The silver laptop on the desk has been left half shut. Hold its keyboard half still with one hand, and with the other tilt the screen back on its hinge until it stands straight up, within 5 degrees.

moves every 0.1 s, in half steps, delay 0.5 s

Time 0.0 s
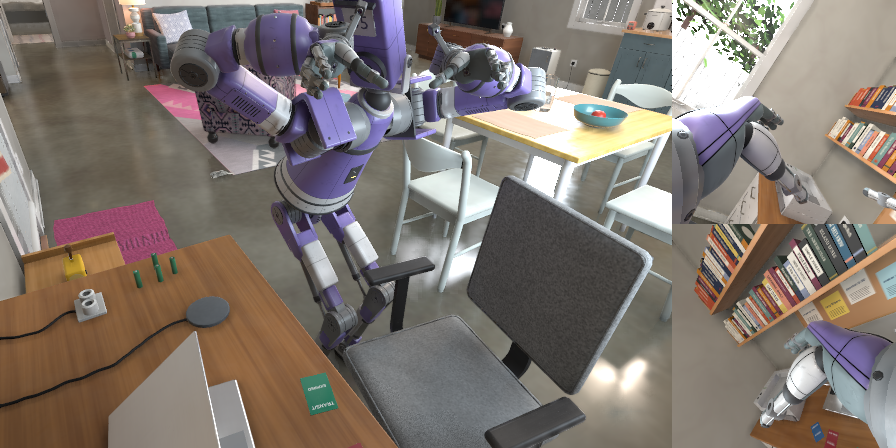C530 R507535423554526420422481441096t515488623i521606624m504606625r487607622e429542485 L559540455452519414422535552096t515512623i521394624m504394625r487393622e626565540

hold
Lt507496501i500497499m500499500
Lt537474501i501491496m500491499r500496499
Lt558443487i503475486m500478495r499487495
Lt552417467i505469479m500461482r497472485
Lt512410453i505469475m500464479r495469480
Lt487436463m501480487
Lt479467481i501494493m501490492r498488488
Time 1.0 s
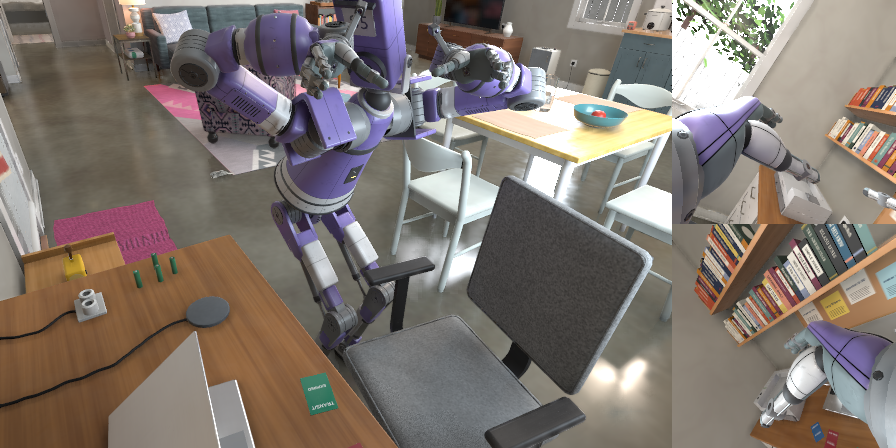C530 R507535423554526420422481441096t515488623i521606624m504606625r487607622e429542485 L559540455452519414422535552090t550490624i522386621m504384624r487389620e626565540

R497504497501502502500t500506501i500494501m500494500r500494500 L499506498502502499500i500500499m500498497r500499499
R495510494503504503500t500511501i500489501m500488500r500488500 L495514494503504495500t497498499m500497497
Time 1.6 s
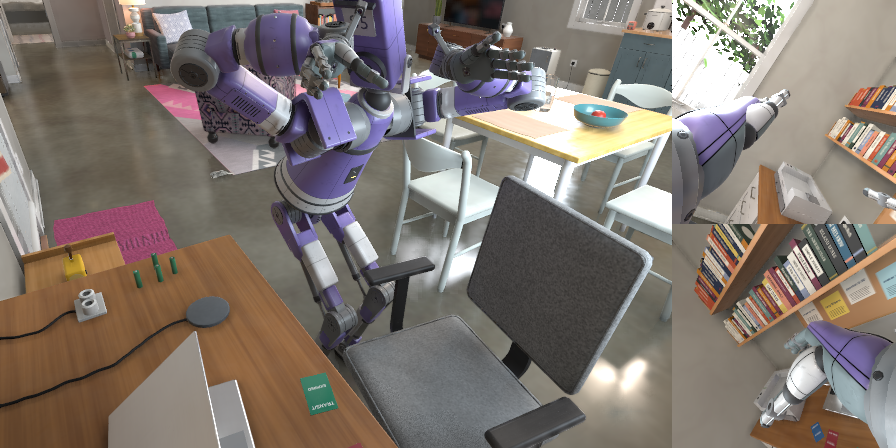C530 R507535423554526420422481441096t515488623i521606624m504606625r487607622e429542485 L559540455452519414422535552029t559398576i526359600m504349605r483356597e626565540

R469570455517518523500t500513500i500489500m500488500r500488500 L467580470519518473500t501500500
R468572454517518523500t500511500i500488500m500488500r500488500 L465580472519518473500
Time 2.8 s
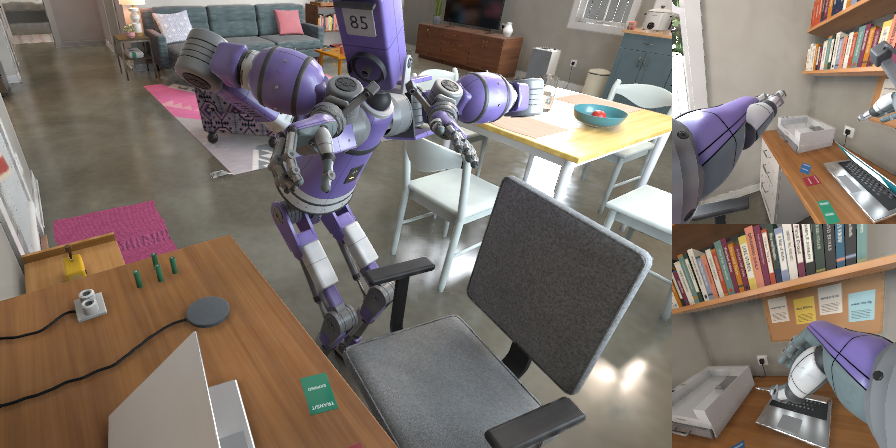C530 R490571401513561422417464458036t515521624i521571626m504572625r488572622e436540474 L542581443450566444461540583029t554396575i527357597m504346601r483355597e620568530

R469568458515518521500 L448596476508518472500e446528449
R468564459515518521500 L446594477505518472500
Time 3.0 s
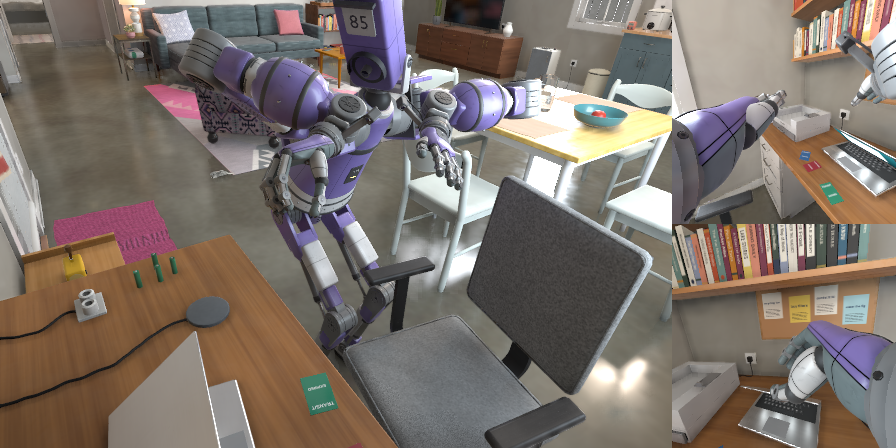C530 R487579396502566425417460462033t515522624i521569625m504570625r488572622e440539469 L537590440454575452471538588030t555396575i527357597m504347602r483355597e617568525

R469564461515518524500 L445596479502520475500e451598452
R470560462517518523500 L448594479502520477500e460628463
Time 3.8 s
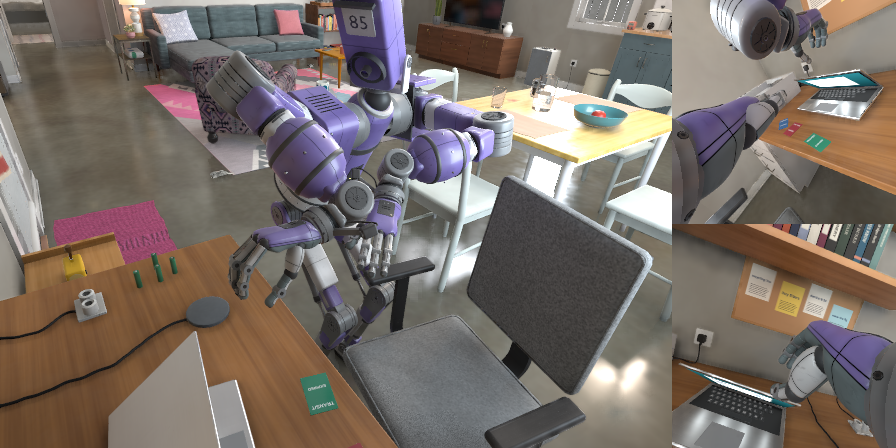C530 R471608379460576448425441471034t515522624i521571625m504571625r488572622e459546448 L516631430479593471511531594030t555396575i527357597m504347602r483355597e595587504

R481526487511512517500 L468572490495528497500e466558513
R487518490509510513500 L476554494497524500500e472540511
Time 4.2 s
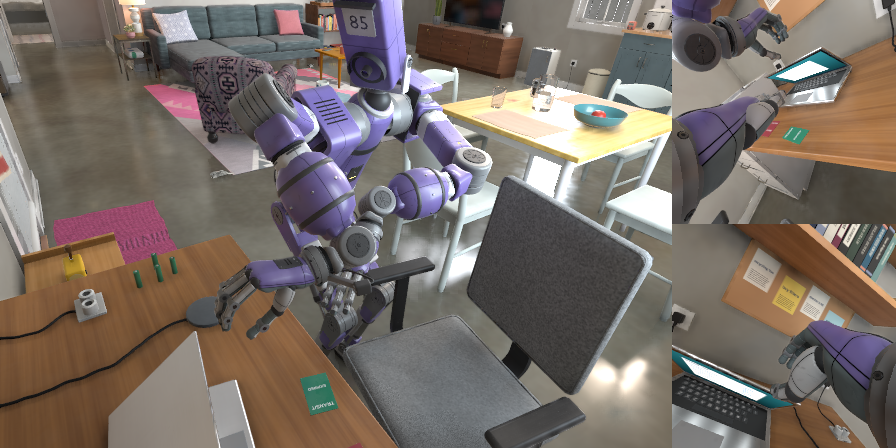C530 R465619373442573463431432473034t515522624i521571625m504571625r488572622e470554440 L505652426486595471532532589030t555396575i527357597m504347602r483355597e584610502

R496504498503502503500 L496510498e494510502
L497502500
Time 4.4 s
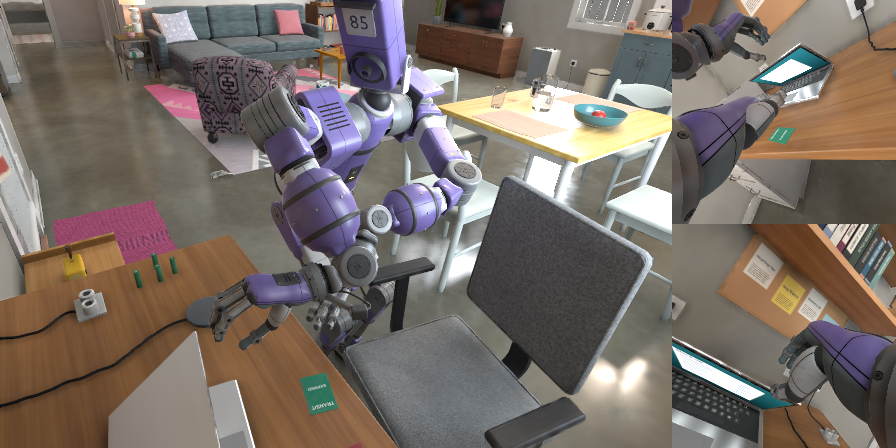C530 R462622371435570471435429474034t515522624i521571625m504571625r488572622e475558437 L501661425484594471542533584030t555396575i527357597m504347602r483355597e580618504

R500500500 L500502500500500500500
hold
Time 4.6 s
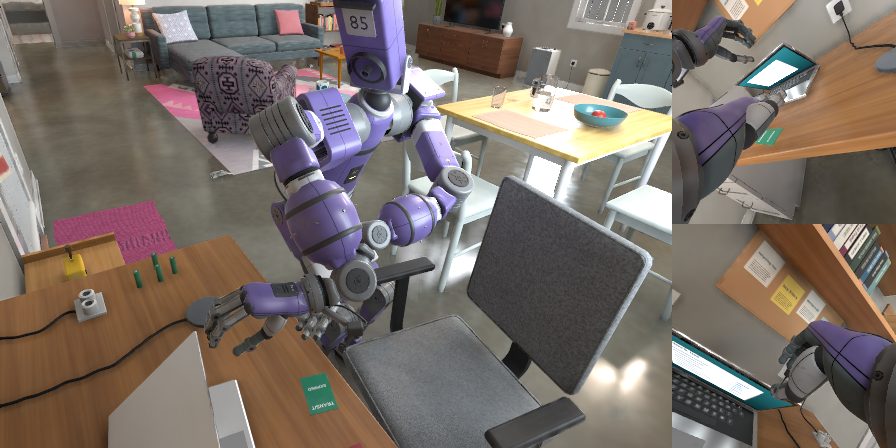C530 R460624371430568476438426474034t515522624i521571625m504571625r488572622e478561435 L498667424482594472550533580030t555396575i527357597m504347602r483355597e577622505

Rt500501500r500499500
R499504498t500505500i500496500m500496500r500495500
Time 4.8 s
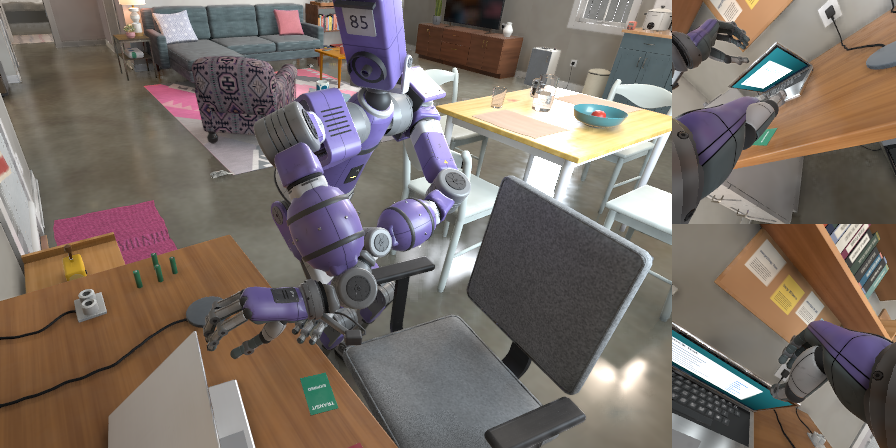C530 R460625370428566479439425473034t515522624i521571625m504571625r488572622e480562434 L497670424481594472553534578030t555396575i527357597m504347602r483355597e576624505

R495512497r500495500
R485524492498500501500t500505500i500496500m500496500r500495500 L502502499
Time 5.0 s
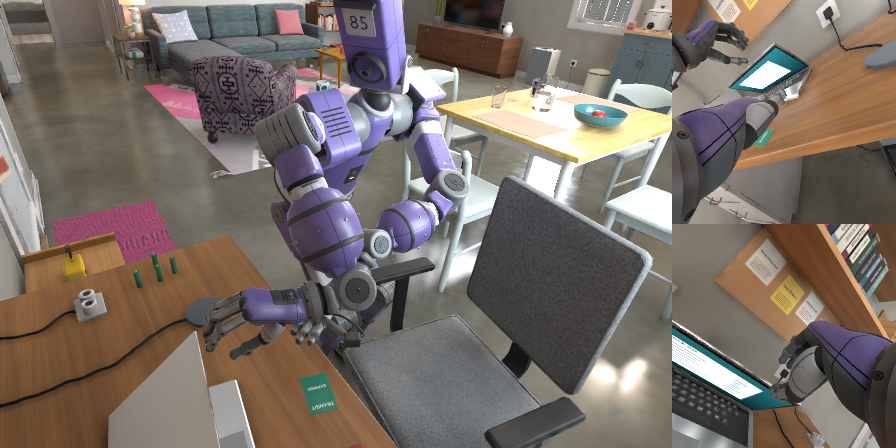C530 R460626370428566480439425473034t515522624i521571625m504571625r488572622e480563434 L497670424481594472554534577030t555396575i527357597m504347602r483355597e575625506

R474536485t500505500i500496500m500496500r500495500
R462544483t500504500i500496500m500496500r500495500 L502504499
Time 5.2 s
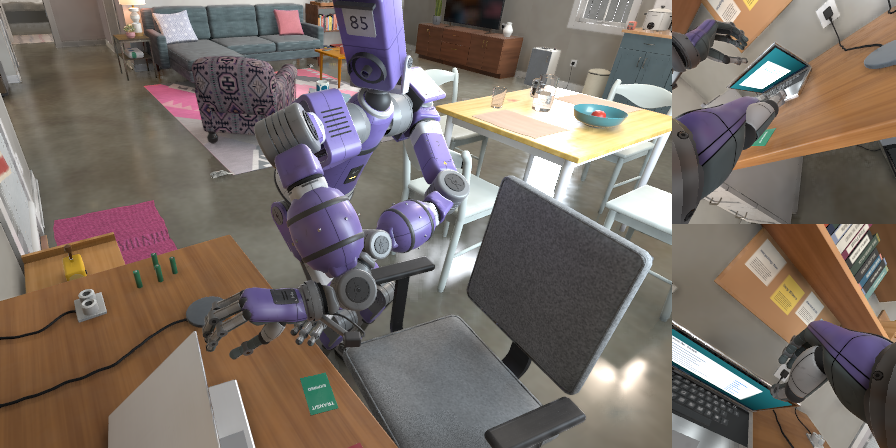C530 R460625370428566480439425473034t515522624i521571625m504571625r488572622e480563434 L497670424480594472554534577030t555396575i527357597m504347602r483355597e575625505

R455546481t500504500i500496500m500496500r500495500 L502506499
R454542484t500504500i500496500m500496500r500495500
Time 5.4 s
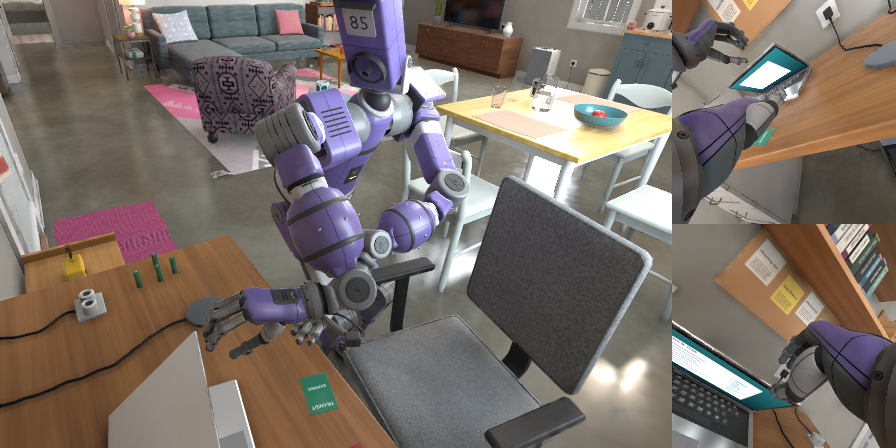C530 R460626370428566480439425473032t515524624i521571625m504571625r488570622e480563434 L497670424480594472554534577030t555396575i527357597m504347602r483355597e575625505

R461536486t500504500i500496500m500496500r500495500 L500504500500502500500
R471526491500500500500t500504500i500496500m500496500r500495500 L500506500
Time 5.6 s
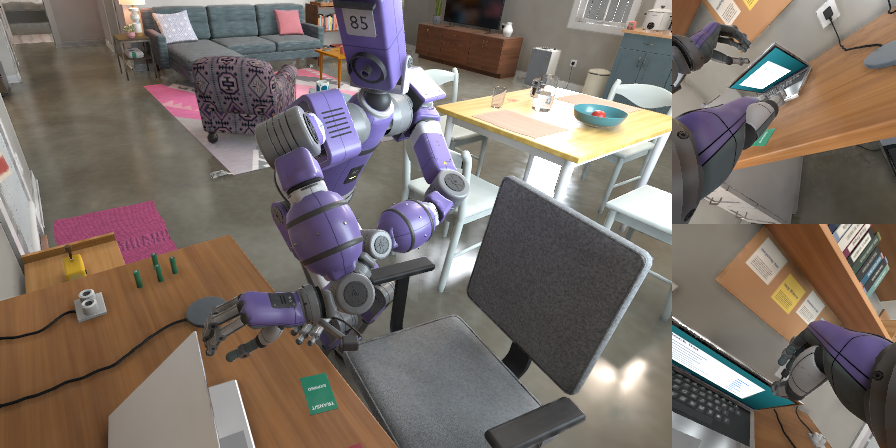C530 R458628369428566479439425474026t515527624i521567625m504568625r488567622e480565434 L497670424480594472554534577030t555396575i527357597m504347602r483355597e575625505

R482516494t500504500i500496500m500496500r500499500 L502506499
R490510498t500505500i500496500m500496500 L502506499
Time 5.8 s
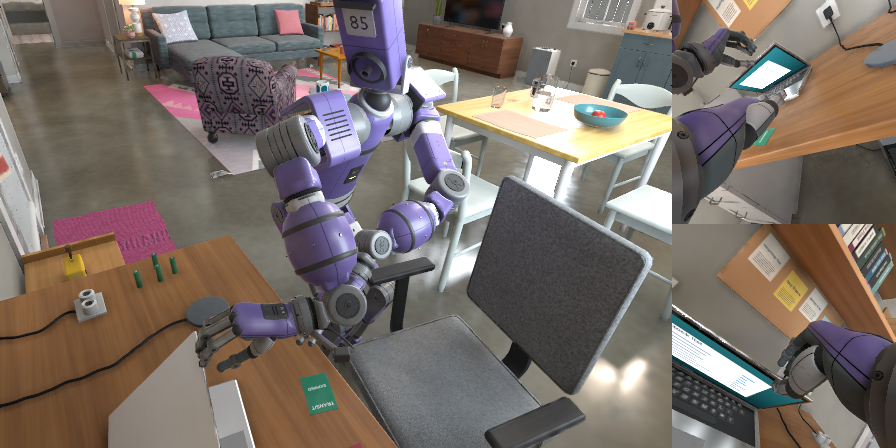C530 R455632367427566479440425474020t515530624i521565625m504565625r488564622e480568432 L497670424480594472554534577030t555396575i527357597m504347602r483355597e575625506

Rt499505500i500495500m500496500
Rt499505500i500501500m500501500 L500506500
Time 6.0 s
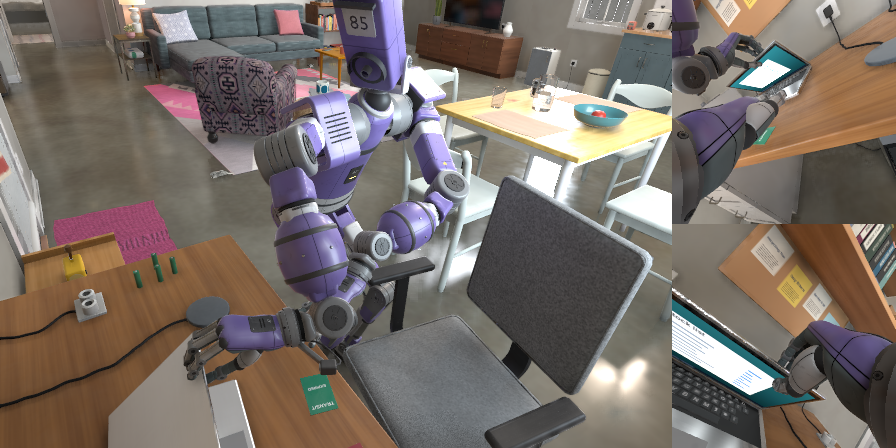C530 R450637366427565479440425474016t515532624i521563625m504563625r488561622e479572432 L497671424481594472554534577030t555396575i527357597m504347602r483355597e575625506

Rt500505500i500501500m500501500 L500506500
Rt501509496i500493497m500496498r500498499 L502506499
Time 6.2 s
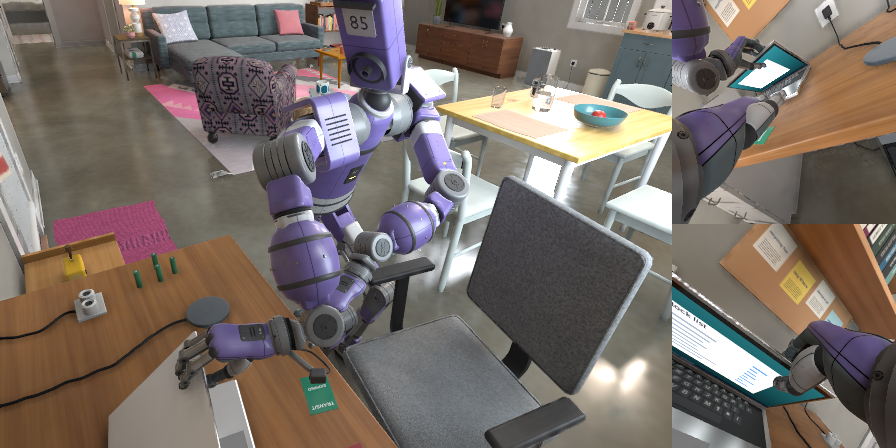C530 R446640364427565480440425474010t515535624i521560625m504560625r487558622e478575431 L497672424480594472554534577030t555396575i527357597m504347602r483355597e575625506

Rt503520491i499484495m500491497r500496498 L500506497
R503500500t504530484i499478491m501488495r501494498 L499506498
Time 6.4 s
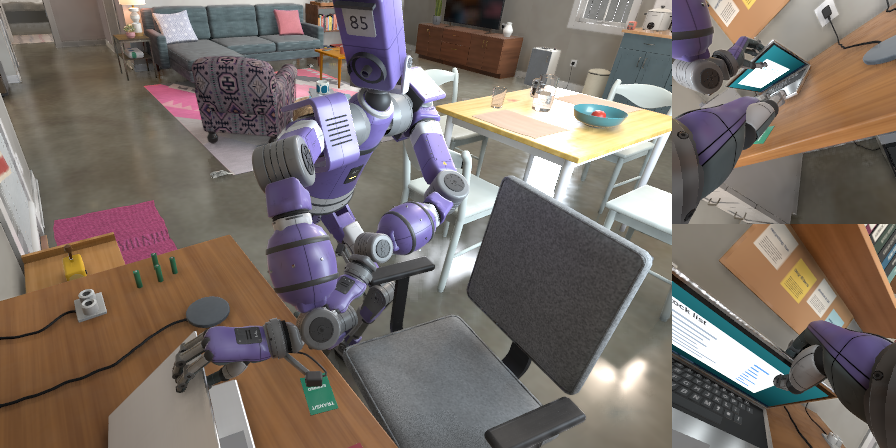C530 R445641364427565479440425474007t516537625i521559625m504559625r487559622e478576431 L497672424480594472554534577030t555396575i527357597m504347602r483355597e575625506

R505498503t504529484 L500504500
R513496510500502500500t504530484i497480491m501489495 L503504500
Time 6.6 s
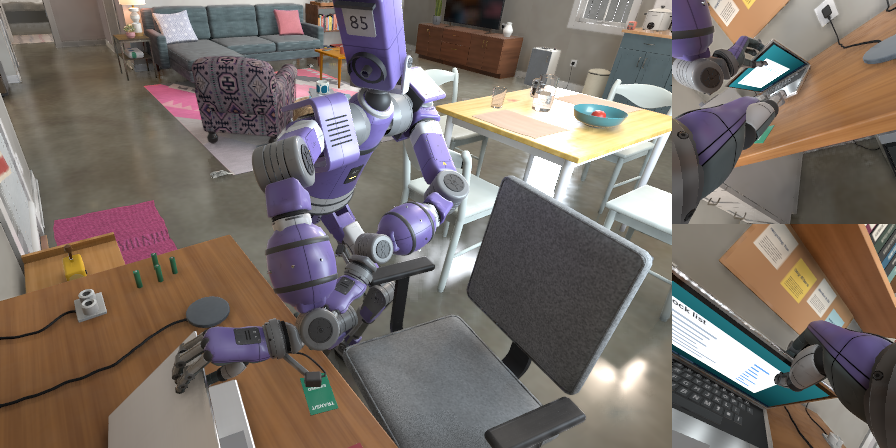C530 R445641364427565479440425474004t515539625i521558626m504558626r487559622e478576431 L497673424480594472554534577030t555396575i527357597m504347602r483355597e575625506

R524496516500504500500t502530484 L502506499
R536494524500508500500i491481491 L502506499
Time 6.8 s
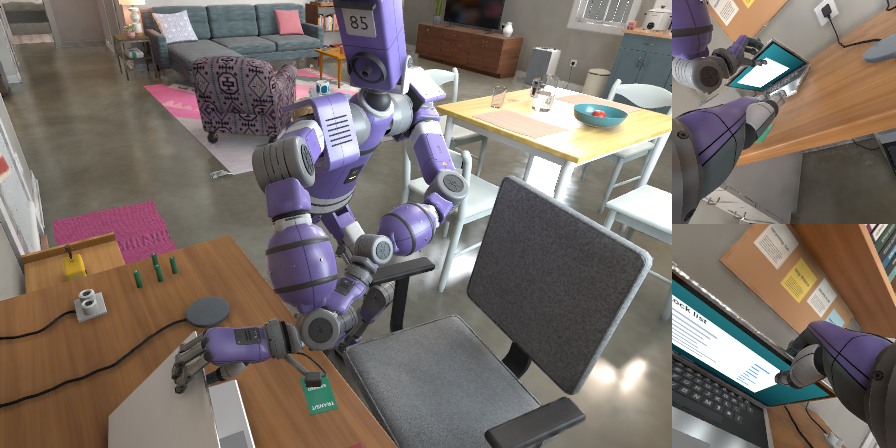C530 R445641364427565479440425474003t515541625i521559626m504559625r487559622e478576431 L498673424480594472554534577030t555396575i527357597m504347602r483355597e575625506

R543496532500510500500 L503504500
R545496538500510500500 L503504500
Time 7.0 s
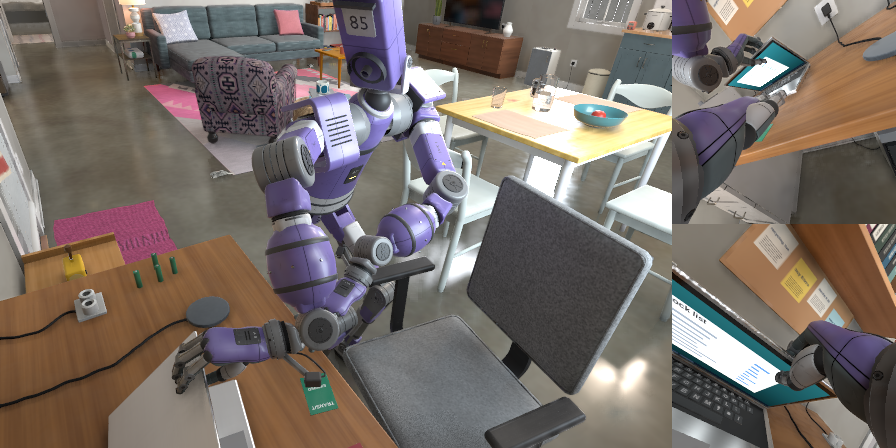C530 R445641364427565479440425474000t515542624i523557626m504558625r487558621e478576431 L497674423480594472554534577030t555396575i527357597m504347602r483355597e574625506

R545496538500512500500e517498499 L501506502
R544496536500512500500 L498506501
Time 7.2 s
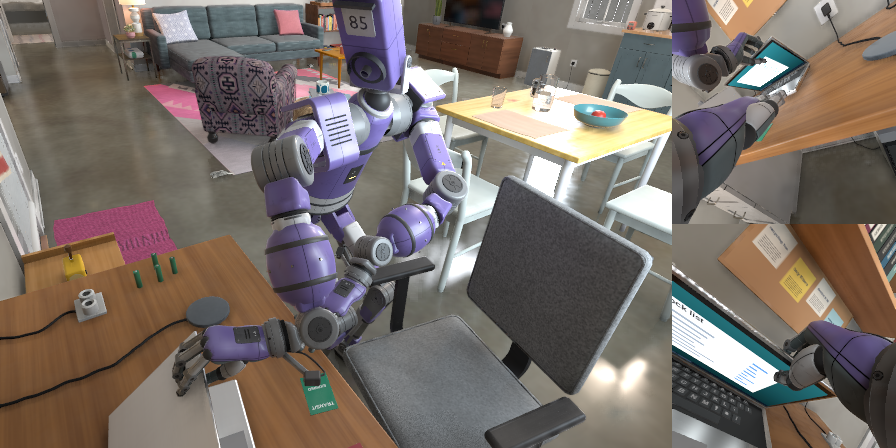C530 R445641365427565480440424474000t518541624i529556625m505557625r488557621e478575431 L498674423480594472555534577030t555396575i527357597m504347602r483355597e575625506

R546496535500512500500 L500504500
R548496535500512500500 L502504499
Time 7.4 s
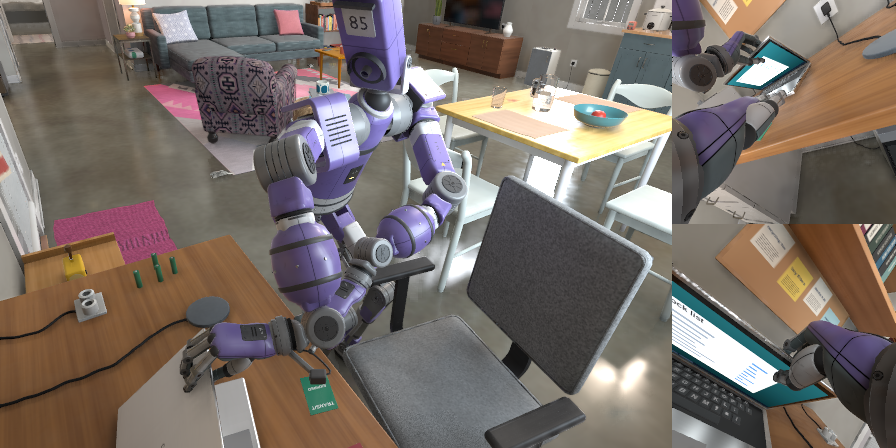C530 R448641367426565482439425476000t518541624i527556626m505556625r488556621e480575431 L498675423480594472554534577030t555396575i527357597m504347602r483355597e574626506

R548496535500512500500 L503504500
R547496533500512500500 L501504502
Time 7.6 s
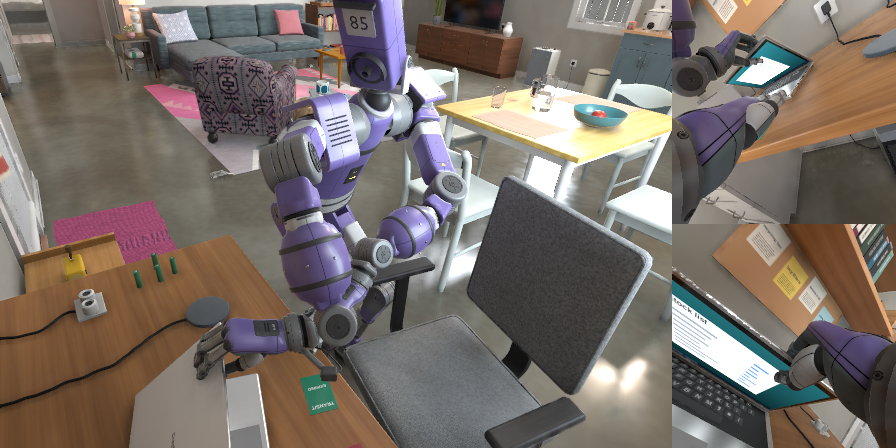C530 R452641371426565485438425478000t517541624i519556625m505556625r488556621e482574431 L498676423480594472554534577030t555396575i527357597m504347602r483355597e574626506

R549496532500512500500t501531483m500492496r500499500 L501504502
R545498528500512500500 L500504500
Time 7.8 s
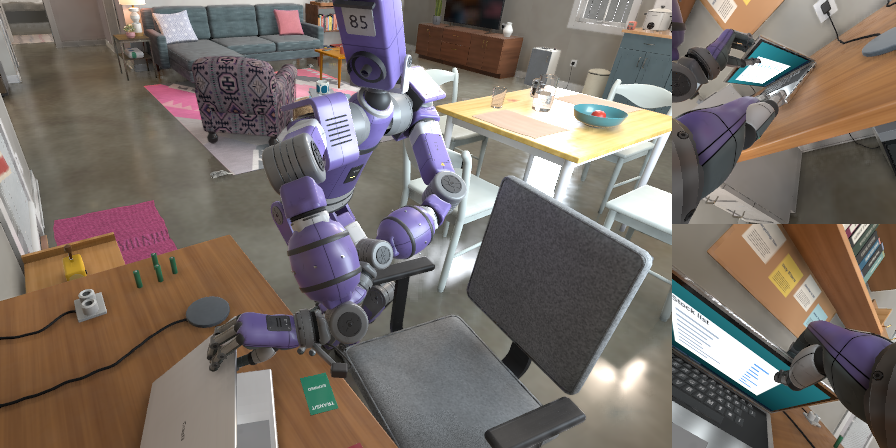C530 R456641375425565488437425481000t517541624i518556625m505556625r488555621e483574431 L498676423480594472554534577030t555396575i527357597m504347602r483355597e574626506

R539500522499510498500
R529502515499506498500 L500502500
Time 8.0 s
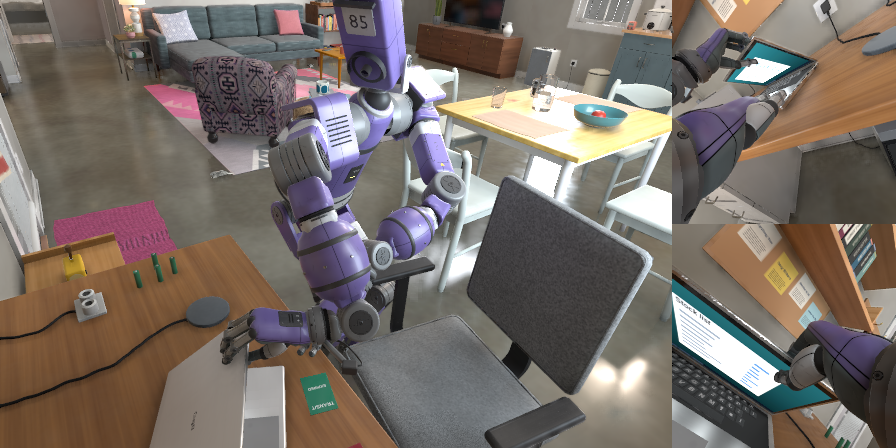C530 R461641378425565491436425483000t517541624i518556625m505555625r488555621e486574431 L498677423480594472554534577030t555396575i527357597m504347602r483355597e574626506

R520502512500504500500t500530484i502479490
R512502508
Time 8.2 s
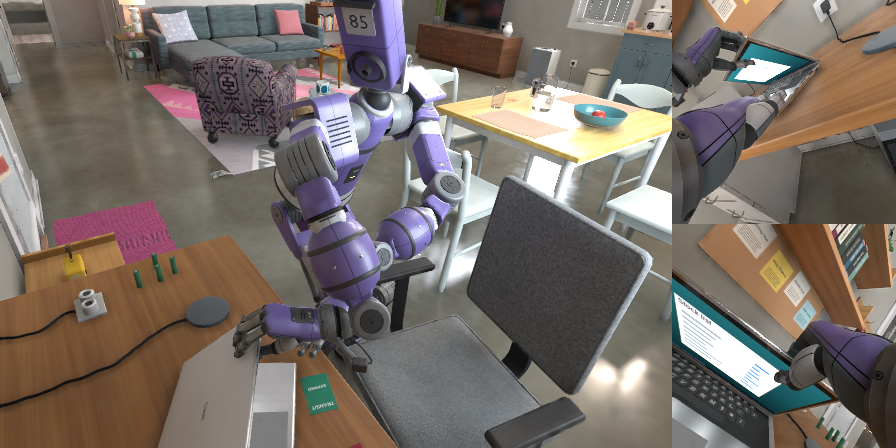C530 R465641382424565494436425486000t517541624i518556625m505555625r488555621e489575431 L498677423480594472554534577030t555396575i527357597m504347602r483355597e573626506

hold
hold
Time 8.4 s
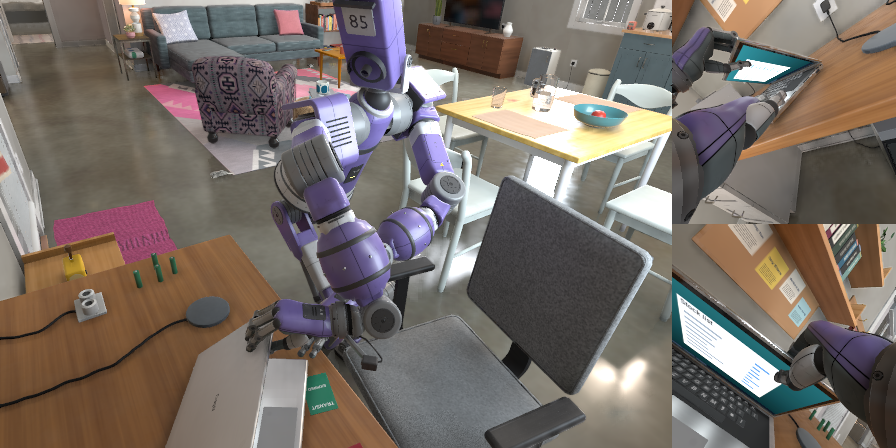C530 R470641385424565498435424488000t517542624i518557625m504555624r488555621e492575431 L498678423480594472554534577030t555396575i527357597m504347602r483355597e573626506

hold
Rt499529485i503477490 L501500502
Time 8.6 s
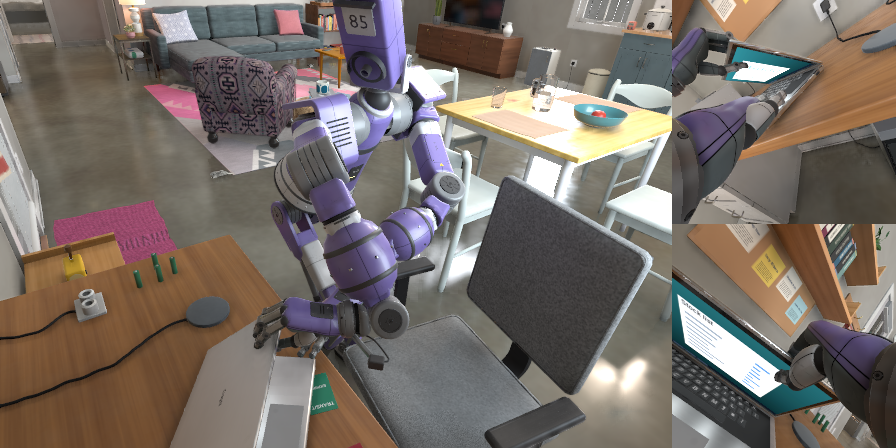C530 R473641386424565499435425490000t517542624i518557625m504556624r488555621e494576431 L498678423480594472554534577030t555396575i527357597m504347602r483355597e573626506

hold
L503500503
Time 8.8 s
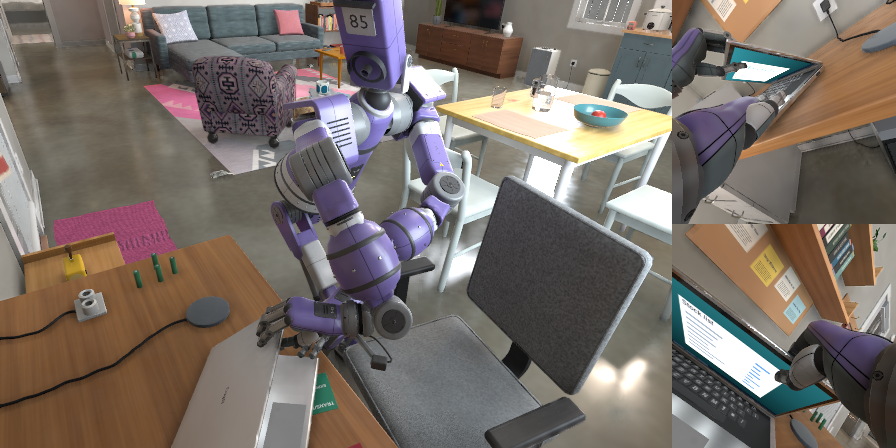C530 R473641387424565500435424491000t516543624i517557625m504556625r488555621e495576431 L498678423480594472554534577030t555396575i527357597m504347602r483355597e573626506

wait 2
L502502499
Rt498528484 L502512493500498500500
L501524489500496500500
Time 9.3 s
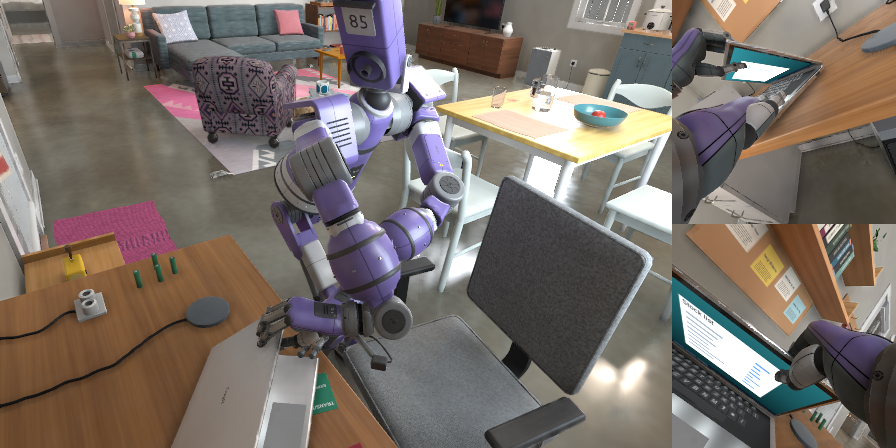C530 R473641387424565500435424491000t516543624i518558626m504556625r488555621e495576431 L498678423480594472554534577030t555396575i527357597m504347602r483355597e573626506

L503532492502494499500
L506534500503494497500e484524509
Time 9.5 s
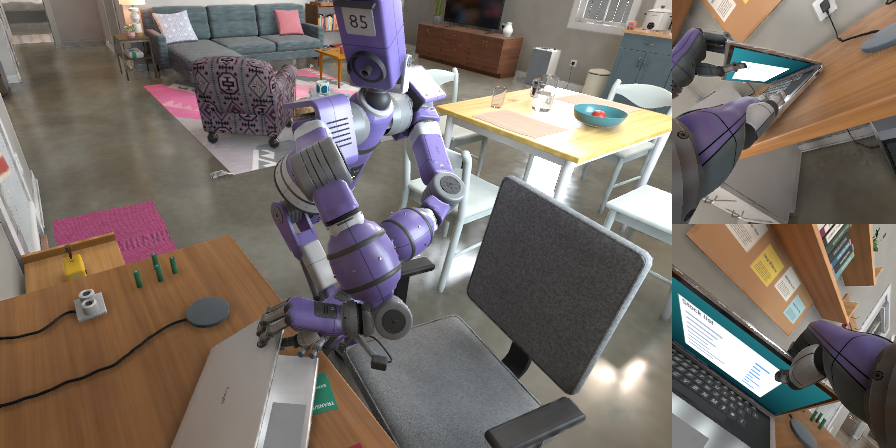C530 R474641387424565500435424491000t517543624i519558626m504556625r488555621e495576431 L498678423480594472554534577030t555396575i527357597m504347602r483355597e573627506

L511534507507496496500e489524512
Rt497528485 L513536512510498494500e494514508
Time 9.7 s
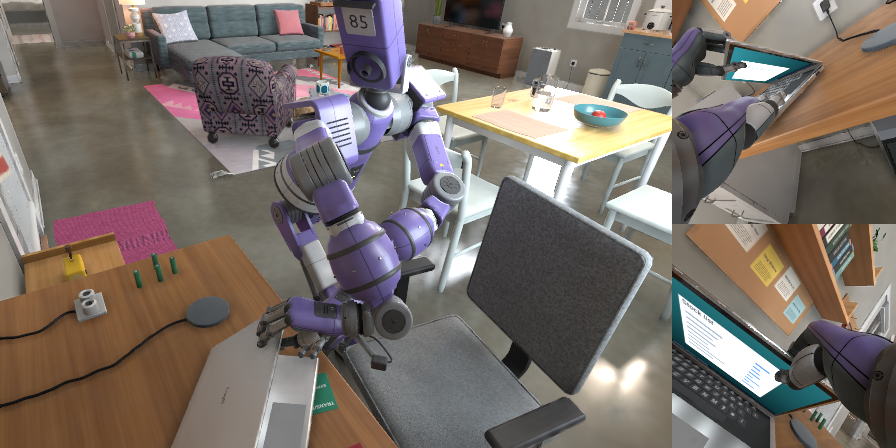C530 R474641387424565500435424491000t517543624i519558626m504556625r488555621e495576431 L498679423480594472554534577030t555396575i527357597m504347602r483355597e573627506

L516538513513500491500i500502503r500502503e496502501
L516540513513500491500i500505507m500507508r500505507e495498497
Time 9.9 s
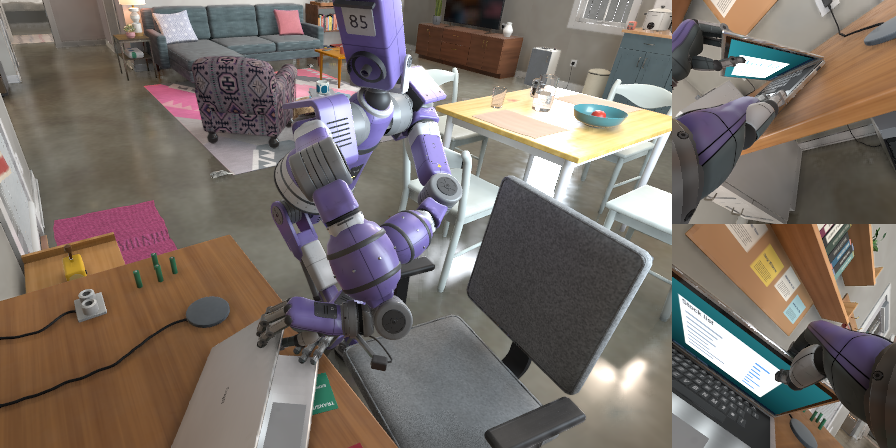C530 R474641387424565500435424491000t516543623i519558626m504556625r488555621e495576431 L498682422481594472553534578030t555396575i527357597m504347602r483355597e571627506

L515540511515498490500m500508511r500507510
Li501508511m500511515r500508511
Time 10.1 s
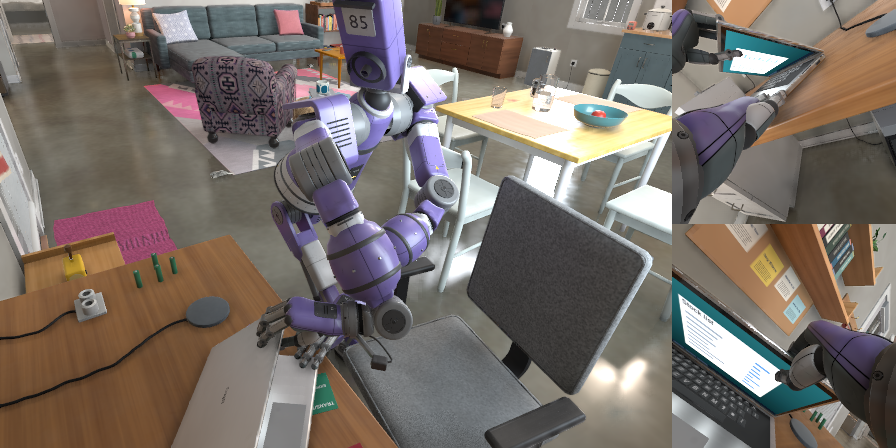C530 R474641387424565500435424491000t516543623i519558626m504556625r488555621e495576431 L498684422482594472552533579032t555396575i527355595m504344598r482353595e570629507

L512536508m500513517r499509512
Li501510514m500515519r499510513
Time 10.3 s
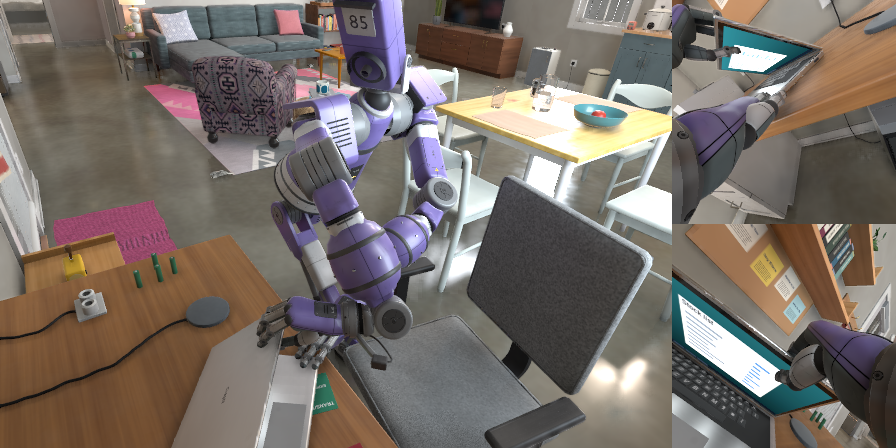C530 R474641387424565500435424491000t516543623i519558626m504556625r488555621e495576431 L499686423482595473552532579036t555396575i527351590m505340593r482350590e569631508

Li501511515m500516520r499511514
Rt496528485 Li501512515m500517520r499512515
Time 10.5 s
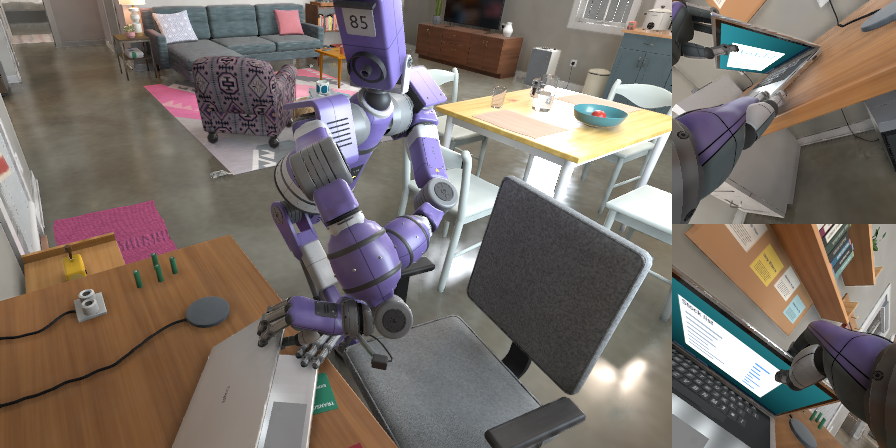C530 R474641387424565500435424491000t516542624i519557626m504556624r488555621e495577431 L500687423482595473553532579038t555396575i527349586m505338590r482347587e570632509

Rt498522490i501481492m500494498 Li501513516m500518520r499512515
R500498500500500497500t498508497i501494498m500498499r500499500 Li501513515m500518520r500512514
